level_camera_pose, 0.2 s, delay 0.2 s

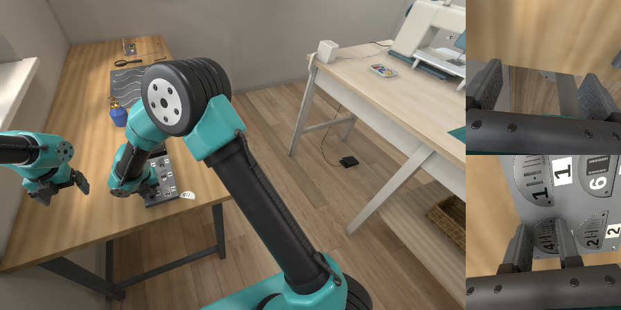R -305 667 433, -2 100 8, 93 -1 37, 31. L -495 550 349, 0 100 0, 93 0 36, 94. Camera 700, 0 74 67, 100 0 0
R424667358498600508593499537031 L376638337500600500593500536094

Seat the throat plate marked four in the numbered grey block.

R425667357498600508593499537020
